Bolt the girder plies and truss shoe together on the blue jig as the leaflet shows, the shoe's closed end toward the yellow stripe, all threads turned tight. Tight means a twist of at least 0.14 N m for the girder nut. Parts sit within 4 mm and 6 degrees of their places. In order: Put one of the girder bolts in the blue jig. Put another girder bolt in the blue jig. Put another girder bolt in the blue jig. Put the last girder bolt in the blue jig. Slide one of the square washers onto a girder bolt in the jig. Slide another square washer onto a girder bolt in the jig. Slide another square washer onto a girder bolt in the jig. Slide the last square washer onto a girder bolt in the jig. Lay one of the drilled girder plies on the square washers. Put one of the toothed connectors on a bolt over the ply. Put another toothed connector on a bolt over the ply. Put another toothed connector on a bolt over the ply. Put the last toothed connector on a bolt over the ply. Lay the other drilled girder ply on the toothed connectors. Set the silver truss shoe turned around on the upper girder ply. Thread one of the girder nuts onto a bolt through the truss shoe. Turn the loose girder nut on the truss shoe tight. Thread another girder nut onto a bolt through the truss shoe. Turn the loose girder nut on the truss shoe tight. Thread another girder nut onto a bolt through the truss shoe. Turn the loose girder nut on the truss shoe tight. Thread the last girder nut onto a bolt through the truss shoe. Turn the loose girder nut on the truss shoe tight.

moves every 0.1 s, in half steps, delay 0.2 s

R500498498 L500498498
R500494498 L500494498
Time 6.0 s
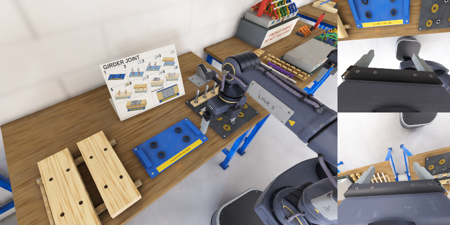C549 R692630430500600500412500453110e719561357 L546621344500600500588500547110e583560275

R500482498e500482500 L500482498e500482500
R500464498e500464500 L502464498e500464500
R502450498e500454500 L502450498e500454500
R502444498e500456498 L500444498e500456500
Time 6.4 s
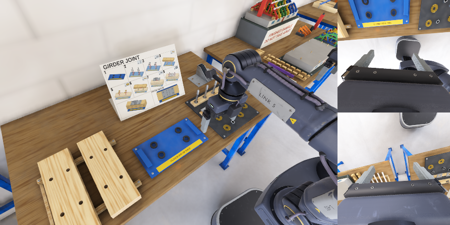C549 R692628430500600500412500453110e719560357 L546618344500600500588500547110e583559275

R500448498e500456500 L500448498e500456500
R500454498e500456500 L500454498e500456500
R500456498e500458500 L500458498e500456500
R500458498e500458500 L502458498e500458500
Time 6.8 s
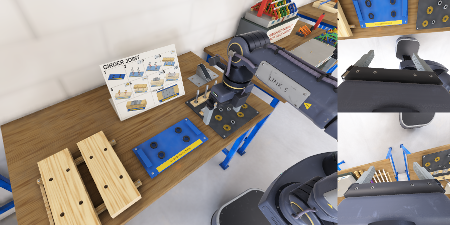C549 R692617430500600500412500453110e719551357 L546608344500600500588500547110e583550275

R500464498e500458500 L503464496e500458500
R502476498e500464502 L501476496e500464500
hold
hold
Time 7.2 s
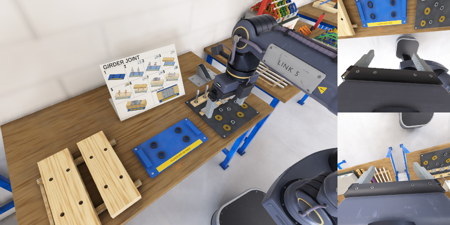C549 R692609430500600500412500453110e719542357 L546600343500600500588500547110e583541275

hold
R501498496
R501498496
B501502500
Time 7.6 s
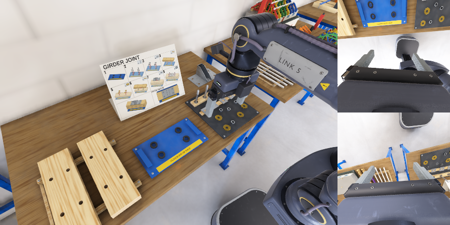C549 R692609430500600500412500453110e719540357 L546600344500600500588500547110e583538275

B503507502
B506516504
B509525505
B512533506
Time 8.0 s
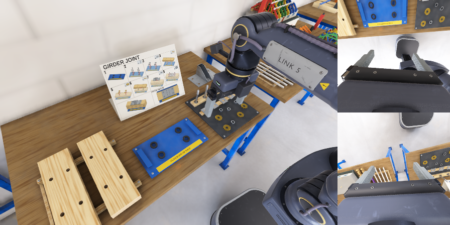C549 R690609430500600500412500452110e718540357 L544599343500600500588500548110e582538274

B515541509
B517547510
L500500498 B520553511
B521558512
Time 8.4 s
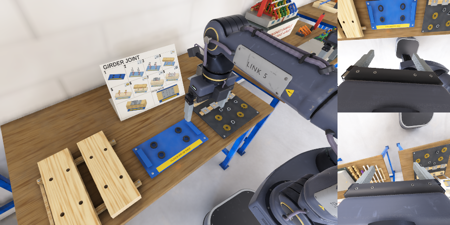C549 R671609428500600500413500450110e703540356 L527599338500600500587500549110e568538271

B523563514
B524567514
B524568515
B524568515
